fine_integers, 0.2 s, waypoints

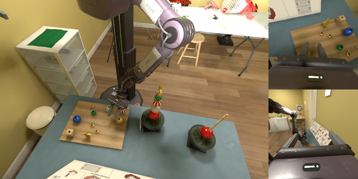R 529 -54 552, -17 98 -7, 98 17 10, 110. L 368 350 93, 68 8 -73, 12 -99 0, 32. Base. Camera 560 669 765, -49 -40 -78, -65 76 1
52882,-5351,55190,-10747,-14069,-11227,11000,36821,35011,9323,-28729,-1769,-11391,3162,0,0,0

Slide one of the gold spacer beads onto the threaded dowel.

52847,-5318,55208,-10735,-14073,-11240,11000,44555,32030,7266,-28705,-1987,-11329,3162,-4,-50,2
